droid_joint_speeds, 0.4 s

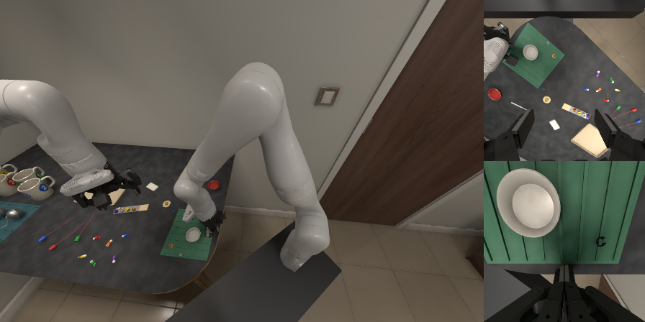R joints 40 28 -2 119 3 40 6, 312 -113 27, -8 -9 -99, 76 -64 0, 0. L joints 10 21 -29 78 10 84 141, 446 112 277, 0 0 -100, 0 100 0, 85. Camera 12 -46 709, 59 -40 -70, -56 -83 0

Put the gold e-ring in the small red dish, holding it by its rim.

[-0.07, -0.13, -0.03, 0.23, -0.03, -0.30, 0.06, 0.77, 0.00, 0.00, 0.00, 0.00, 0.00, 0.00, 0.00, 0.00]
